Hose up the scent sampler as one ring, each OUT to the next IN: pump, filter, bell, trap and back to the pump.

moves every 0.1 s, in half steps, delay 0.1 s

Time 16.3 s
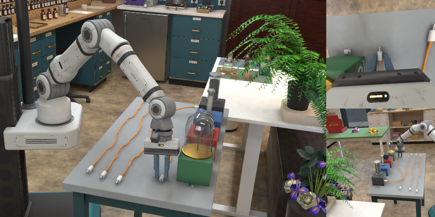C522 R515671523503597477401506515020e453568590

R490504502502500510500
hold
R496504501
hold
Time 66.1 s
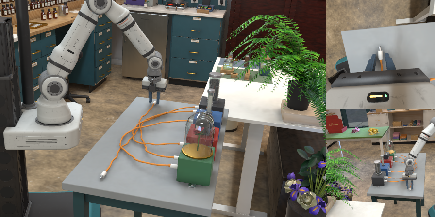C522 R506670695504598522598500479026e442548658

hold
R500502500500500500474
hold
hold
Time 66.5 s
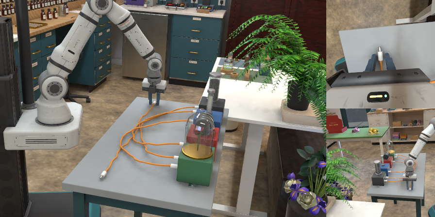C522 R506672695505598521598500479026e443548658

R498502501
hold
hold
hold
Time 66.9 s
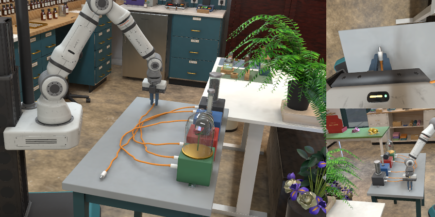C522 R506672695505598522598500479012e443548658

hold
R498490501
R502476499501502502500
R513462495500514500500
R525458486500530500500
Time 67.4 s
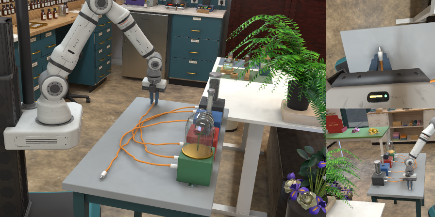C522 R506670695504598522598500479012e442547658

R539462479500548500500
R548468474500560500500
R555474471498566501500
R555476471498566501500
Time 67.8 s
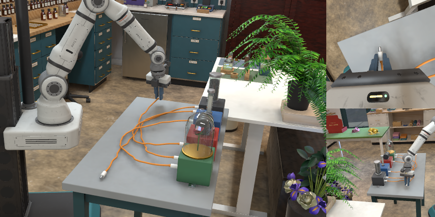C522 R513662691510597520587501451012e440546655

R555476471497566499500
R555476469499568498500
R551476460500568500500
R549480443500566500500
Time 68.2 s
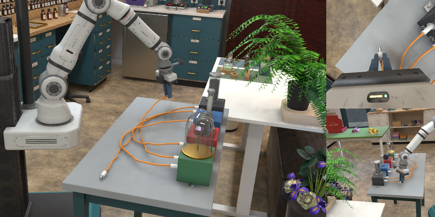C522 R526657684519598511550500413012e442547654

R541484410498562501500
R529490383498556501500
R516496364500546500500
R505502359499534498500
